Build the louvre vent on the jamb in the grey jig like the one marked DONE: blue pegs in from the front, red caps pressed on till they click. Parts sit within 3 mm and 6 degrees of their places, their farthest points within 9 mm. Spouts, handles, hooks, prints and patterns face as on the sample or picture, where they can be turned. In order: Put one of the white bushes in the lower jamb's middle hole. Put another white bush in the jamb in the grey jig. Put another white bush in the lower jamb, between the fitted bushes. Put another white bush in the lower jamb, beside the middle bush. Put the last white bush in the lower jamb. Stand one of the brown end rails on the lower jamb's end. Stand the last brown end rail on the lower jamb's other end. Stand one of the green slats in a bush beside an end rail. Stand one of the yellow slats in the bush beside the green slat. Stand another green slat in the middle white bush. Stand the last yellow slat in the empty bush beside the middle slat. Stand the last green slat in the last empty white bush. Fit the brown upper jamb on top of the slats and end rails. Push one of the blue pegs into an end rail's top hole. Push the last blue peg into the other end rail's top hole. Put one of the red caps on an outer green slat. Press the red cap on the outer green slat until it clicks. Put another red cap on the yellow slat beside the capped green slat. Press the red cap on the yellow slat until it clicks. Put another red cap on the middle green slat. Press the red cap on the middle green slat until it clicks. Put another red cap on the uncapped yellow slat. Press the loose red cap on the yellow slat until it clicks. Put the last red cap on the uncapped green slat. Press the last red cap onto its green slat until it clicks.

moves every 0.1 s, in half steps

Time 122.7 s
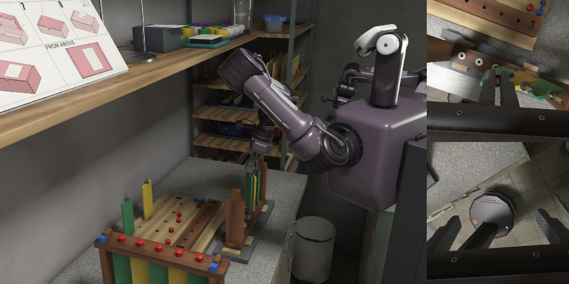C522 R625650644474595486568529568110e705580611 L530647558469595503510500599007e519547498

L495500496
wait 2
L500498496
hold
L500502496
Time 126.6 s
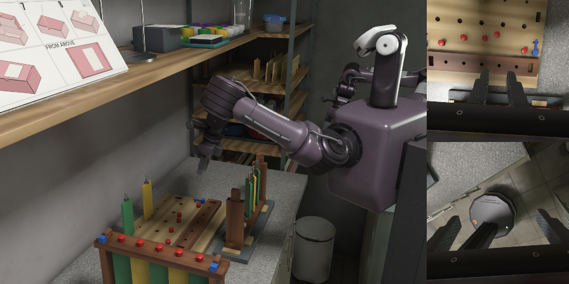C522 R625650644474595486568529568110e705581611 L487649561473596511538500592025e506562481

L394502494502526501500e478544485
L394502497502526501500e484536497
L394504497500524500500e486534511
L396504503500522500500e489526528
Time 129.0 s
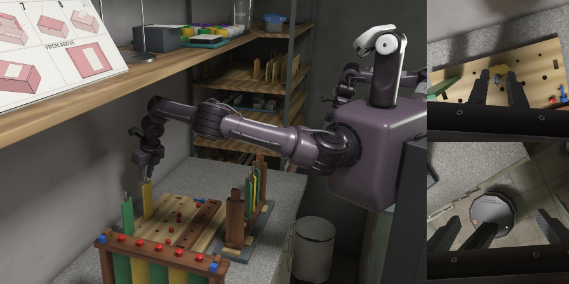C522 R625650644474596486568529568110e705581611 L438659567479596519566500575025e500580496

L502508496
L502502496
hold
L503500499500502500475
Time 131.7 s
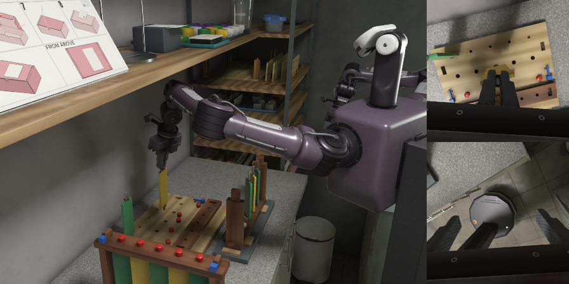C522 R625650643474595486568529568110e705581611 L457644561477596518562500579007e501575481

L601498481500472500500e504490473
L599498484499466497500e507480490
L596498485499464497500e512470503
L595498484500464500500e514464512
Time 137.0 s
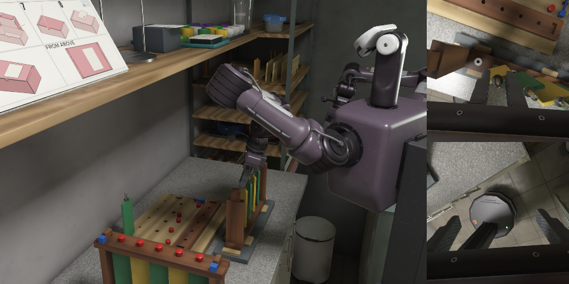C522 R625650644474595486568529568110e705580611 L524653545471596503511500599022e511555485

L491494500
L479488506
L463478511e503496486
L451466514e505494480
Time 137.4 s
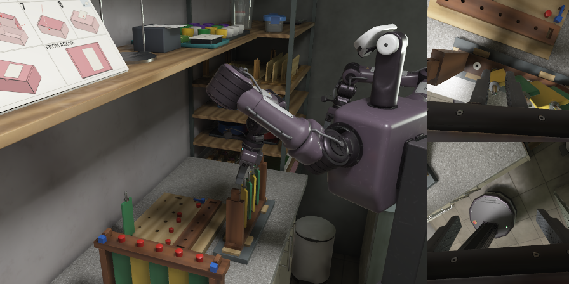C522 R625650644474595486568529568110e705581611 L520651547471596503511500599022e511554483

L458450513e507490481
L472440506e511486483
L488450501e510486489
L498468499
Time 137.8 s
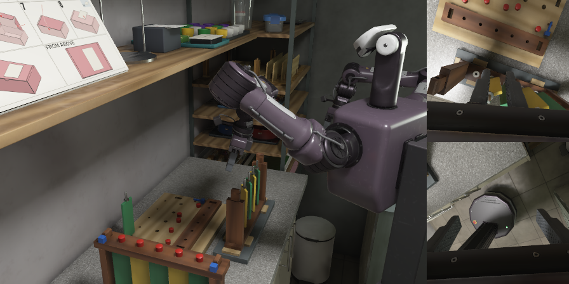C522 R625650644474595486568529568110e705581611 L513640549472596503511500599022e513552479

L501484498
hold
hold
hold
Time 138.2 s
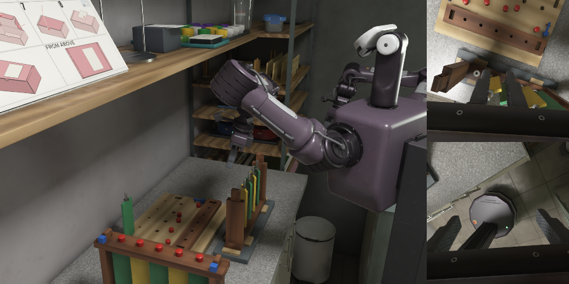C522 R625650644474595486568529568110e705580611 L513638549471596503511500599022e513551478

B499501501
B495504511
B487510528
B480514540
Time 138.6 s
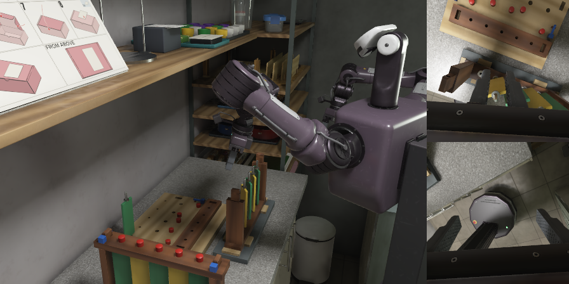C522 R620651642474595484565529570110e701581611 L512638543471596501507501600022e515551470

B480514540
B486510528
hold
hold
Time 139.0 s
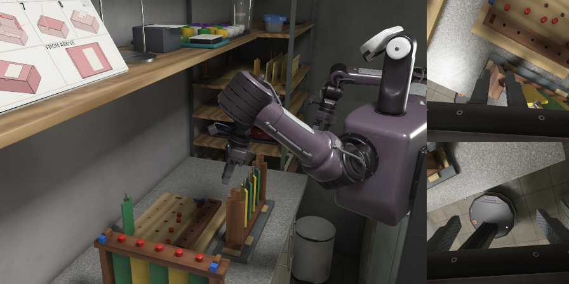C522 R608648628476596484559528576110e691580609 L509638520471596501499499600022e518551453

hold
hold
L501498489
hold
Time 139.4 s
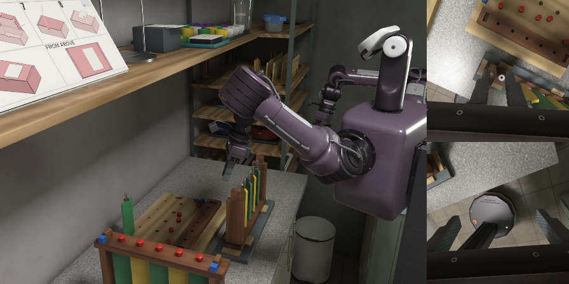C522 R609651634476595482559529575110e692580610 L510638526471596499499501600022e518551455

hold
hold
hold
hold
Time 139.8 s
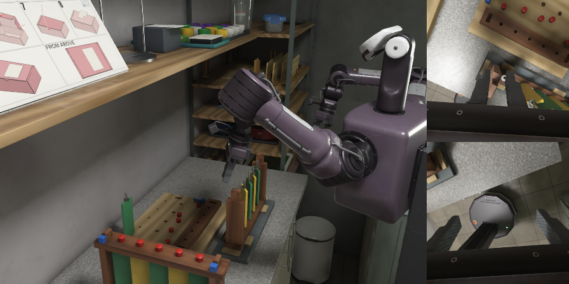C522 R609650631476596483559528576110e692580609 L509638524471596500499500600022e518551454

L487502500500502500503
L470504497500506500500
L444510497500512500500
L419514502500516500500
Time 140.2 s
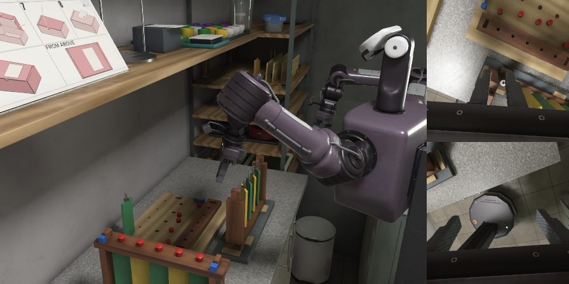C522 R609650632476595483559529576110e692580609 L505639525471596500502500600022e517554453

L406518505501522498500
L403518506501526498500e488518497
L403518508500528500500e484524501
L405516507502528501500e477538506
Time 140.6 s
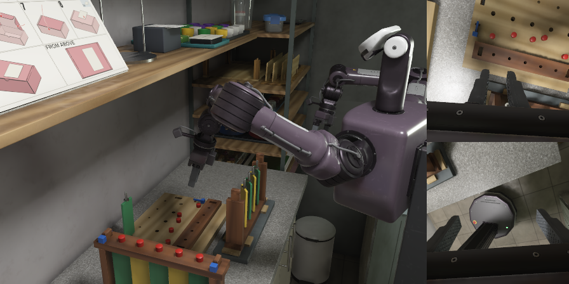C522 R609650632476595483559529576110e692580609 L481643527473596506522500597025e513559452

L404518504502528501500e473544509
L403516506500530500500e474542516
L403516506500530500500e475542528
L404518509500530500500e479540534
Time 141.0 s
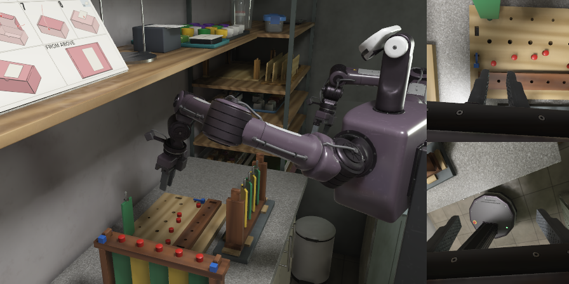C522 R609650632476595483559528576110e692580609 L459647528476596511543500590025e508568454

L405516511500528500500e480538550
L406514514502526501500e484530564
L411512519502524501500e487530581
L420508523500520500500e495530600
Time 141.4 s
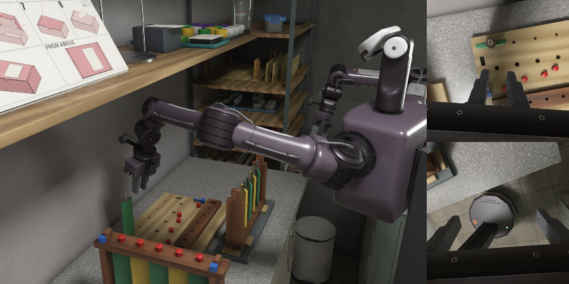C522 R609650632476596483559528576110e692581609 L440651530479597515559500581025e504575467

L441506520499514502500e501528594
L465500516501508503500e504526573
L487496509
hold
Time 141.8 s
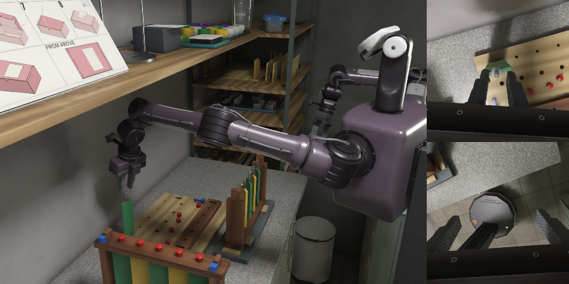C522 R609650632476596483559529576110e692581609 L428652535481597517566500575025e505580481

hold
L504498495500500500500
R501498498
hold
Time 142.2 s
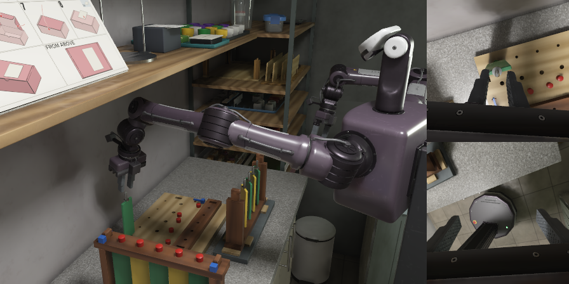C522 R609650632476595483559529576110e692581609 L428652535480597517566500575025e505580481

hold
hold
L506498496
L507498495
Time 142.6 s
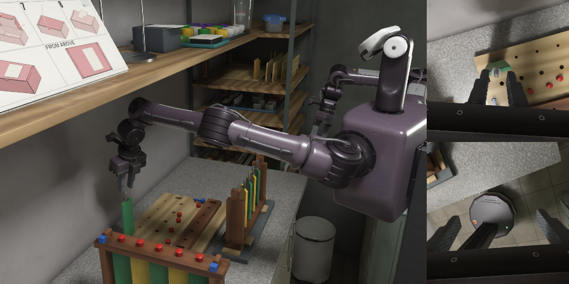C522 R609650632476595483559529576110e692581609 L428652535480597517566500575025e505579481

hold
L504500497
hold
hold
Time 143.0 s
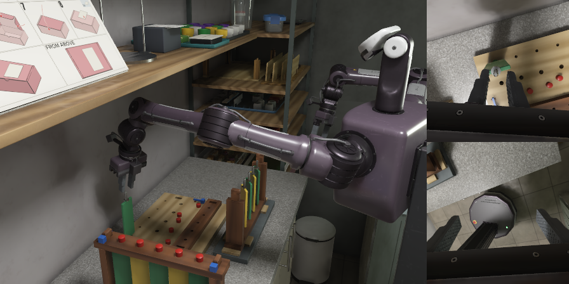C522 R609650632476595483559529576110e692581609 L428652535480597517566500575025e505579480

L501506498
L496514500
L495524502
L496530503500498500500
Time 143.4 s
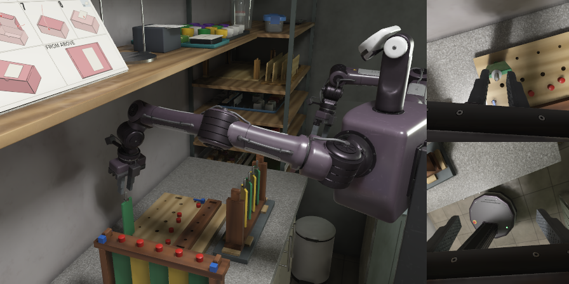C522 R609650632476595483559528576110e692581609 L427655536480597517566500575025e505582483

L498528499
L502520496
L504508497
hold
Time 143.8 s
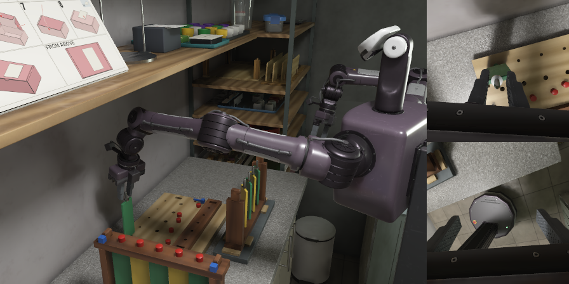C522 R609650632476596483559529576110e692581609 L426660536480597517565500576025e504584484

hold
L504500495500500500475
hold
hold
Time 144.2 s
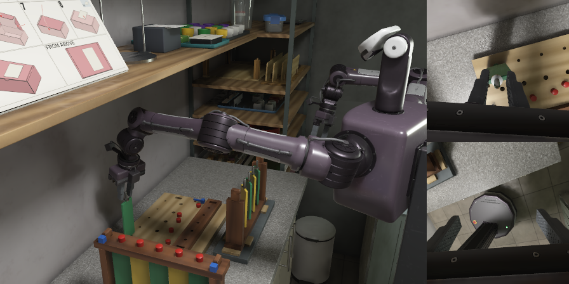C522 R609650632476595483559529576110e692581609 L426660536480597517565500576025e504584484

L504498497
hold
hold
hold
hold
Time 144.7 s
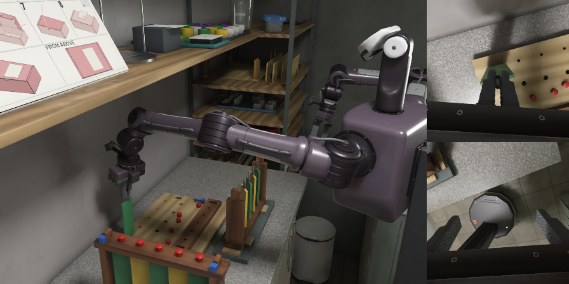C522 R609650632476596483559529576110e692581609 L426660536480597517565500576007e504584484

L506484496
L506466496
L510444494
L518432491
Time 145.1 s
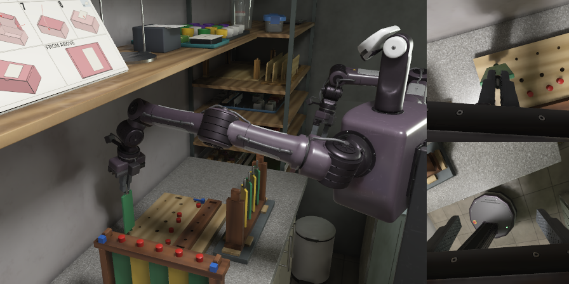C522 R609650632476596483559528576110e692581609 L427651536480597517565500576007e505581483

L545446482
L570470476
L587484482500494500500
L597492497501486498500
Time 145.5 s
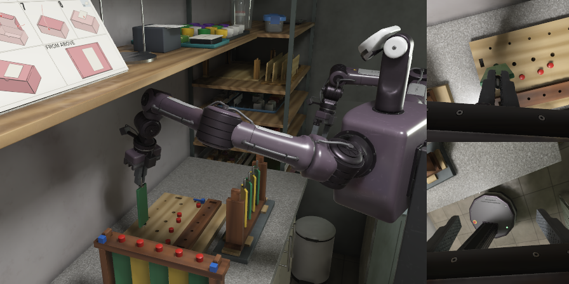C522 R609650631476595483559529576110e692581609 L443645533479596516562501578007e505574466

L602498514501480498500
L601498525500476500500e505486489
L602500528498472499500e508476506
L601498525499468497500e509472518
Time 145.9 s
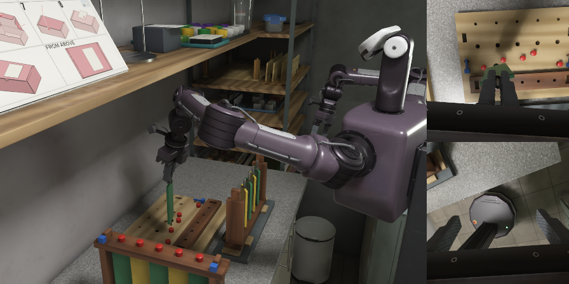C522 R609650632476595483559529576110e692580609 L465645538476597512546501589007e506571460

L600498523501466498500e512468526
L599498520500466500500e516462535
L599498520500470500500e518460545
L599498520501472498500e519462547
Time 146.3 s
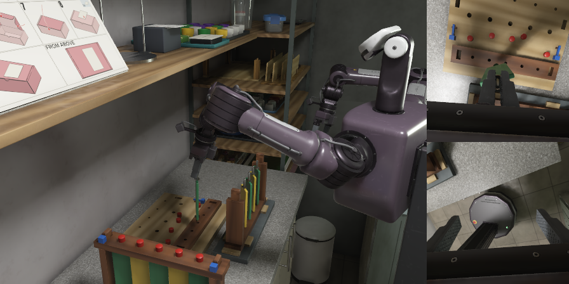C522 R609650632476595483559529576110e692581609 L484644543474596507526500597007e509563466

L599500511499474497500e521464539
L600500496501480498500e524466528
L596500472501488498500e517474502
L586498451e518472482
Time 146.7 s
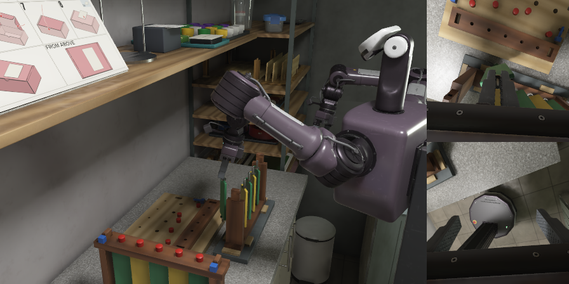C522 R609650632476595483559529575110e692581609 L506645543474597503511500599007e514556470

L571498446e514478476
L555500451e508490479
L536506468
L519512485
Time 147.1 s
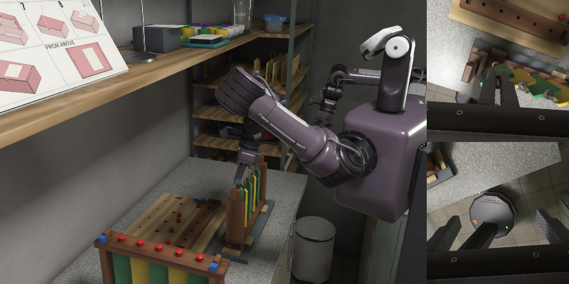C522 R609650632476595483559529576110e692580609 L520646533475597503511500599007e516553465

L505512494
L502508496
hold
hold
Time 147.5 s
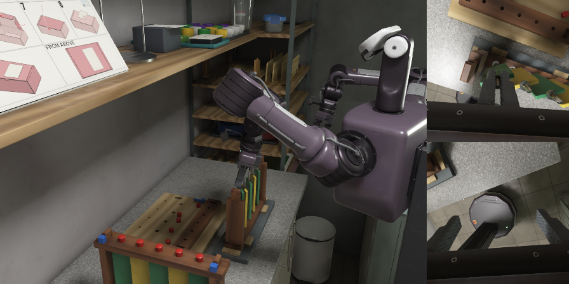C522 R609650632476595483559529576110e692580609 L520647533475597503511500599007e515553465

hold
hold
hold
L499500497
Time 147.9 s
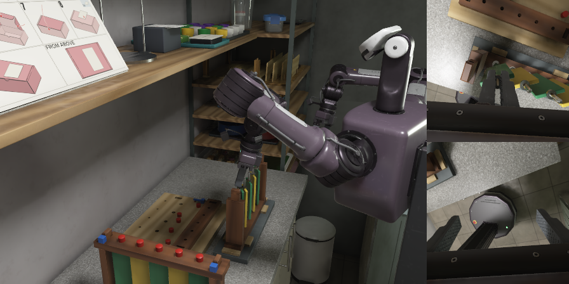C522 R609650632476595483559529576110e692580609 L520647533475597503511500599007e515553465

L497500496
L495500497
hold
hold
hold
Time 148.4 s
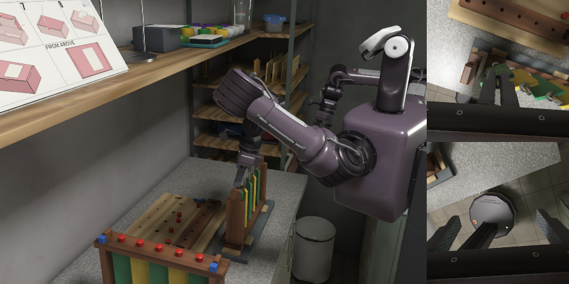C522 R609650632476595483559529576110e692580609 L519648533475597503511500599007e515554465

L503506495
L503512495
L501514494
L500512496
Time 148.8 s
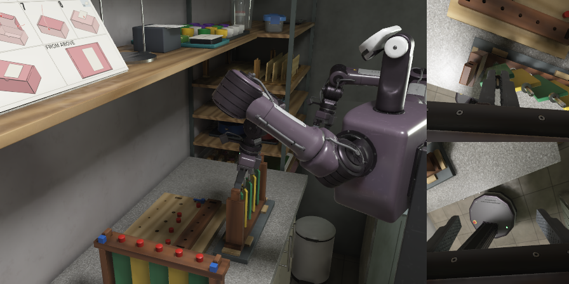C522 R609650632476595483559529576110e692580609 L519650532475597503511500599007e515554466

L500508496
hold
hold
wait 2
L501498498
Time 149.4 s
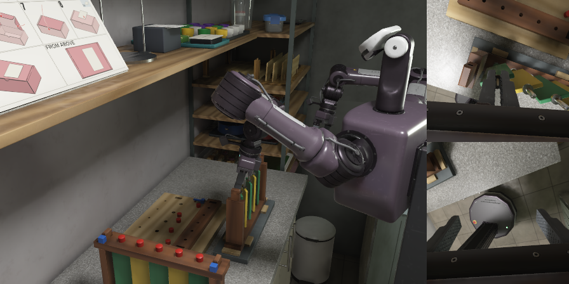C522 R609650632476595483559529576110e692580609 L519651532475597503511500599007e514555466

L502498496
L502498496
hold
hold
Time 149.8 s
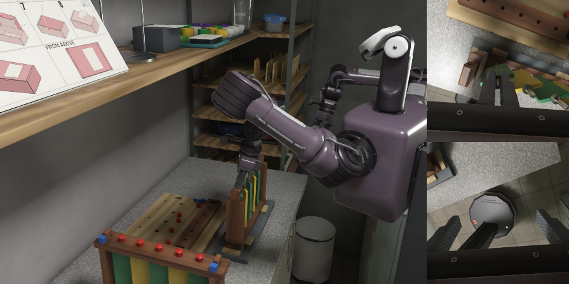C522 R609650632476595483559529576110e692580609 L519651532475597503511500599007e514555466

L502508496
L502518496
L500522496
L500520496
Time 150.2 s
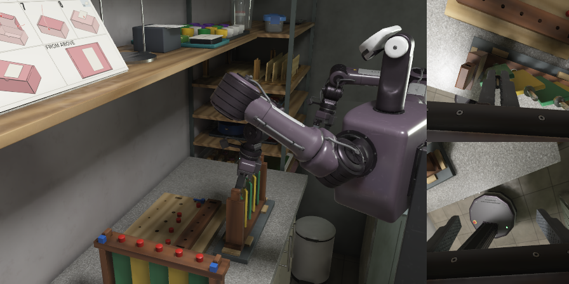C522 R609650632476595483559529576110e692580609 L520653532474597503511500599007e514556467

L500514496
L500508496
L499504497
L499500497498500499515
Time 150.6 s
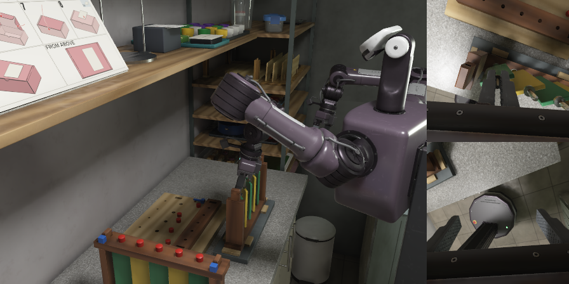C522 R609650632476595483559529576110e692580610 L520653532474597502511500599007e513556467

L500500496500500500500
hold
hold
hold
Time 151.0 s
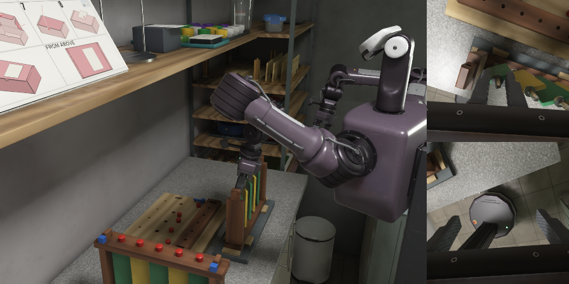C522 R609650632476595483559529576110e692581609 L520654532474597503511500599022e513556467

hold
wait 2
L491494500500506500500
L479488506500514500500
L468484511500524500500
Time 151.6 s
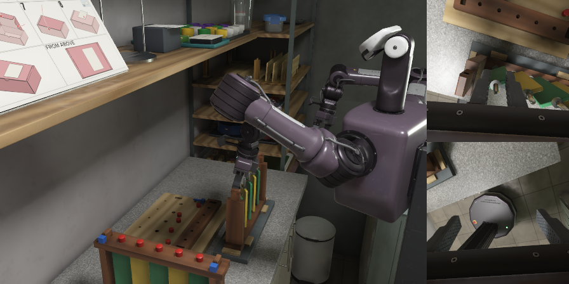C522 R609650632476595483559529576110e692580609 L516652533475597504518501598022e513556466

L459482515498532499500e502498483
L456486516498534499500e501498485
L459494515500536500540e497504487
L463502515500538500540e489516490
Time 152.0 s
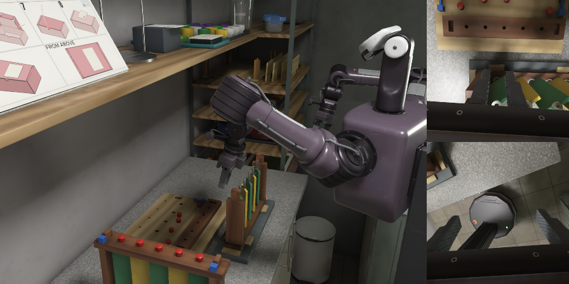C522 R609650632476595483559529576110e692580609 L508650537477597509541501591022e513557462

L465508516500538500540e481530493
L468514515501536498540e484530497
L471516515500536500534e485530499
L471518513500538500500e482534500
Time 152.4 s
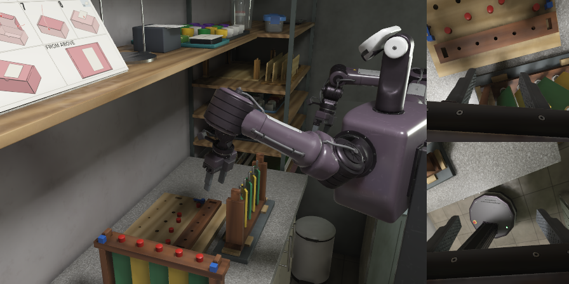C522 R609650632476595483559529576110e692581609 L500653542481597515568502574069e510563460

L474520512500538500500e482536500
L477520511500538500500e486534502
L479522510500538500500
L479522510500536500500
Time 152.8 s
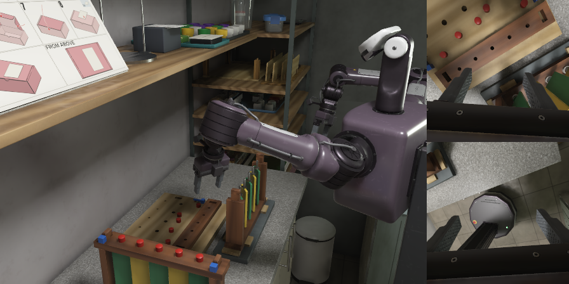C522 R609650632476595483559529576110e692581609 L494658545487597519586502551074e507569460

L480524508498536499500e488528510
L485526508498538499500
L486530506500538500500
L486530506500538500500
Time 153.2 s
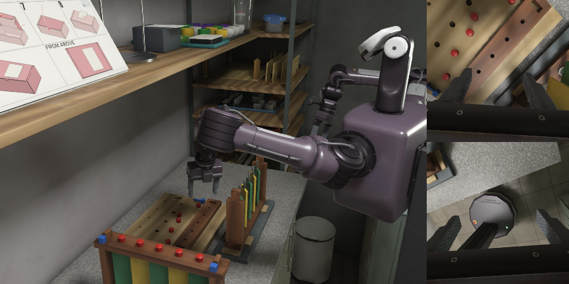C522 R609650632476595483559529576110e692581609 L491665547493598521597501524074e505574461

L488532505500536500500e490526515
L492536503500536500500e490530515
L493538501500536500500
L492540503500538500500
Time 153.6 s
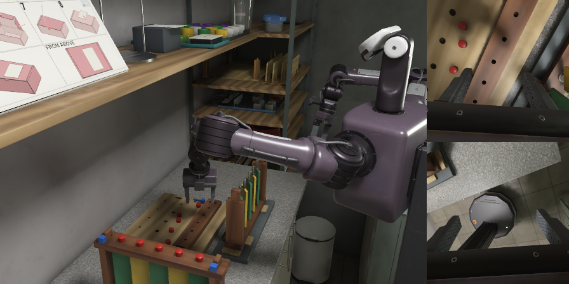C522 R609650632476595483559529576110e692581609 L488673548500598521600501496074e503579464

L494544504498538499500e492532525
L495550502498536499500e493534528
L493550501501534498500
L495538502500526500500
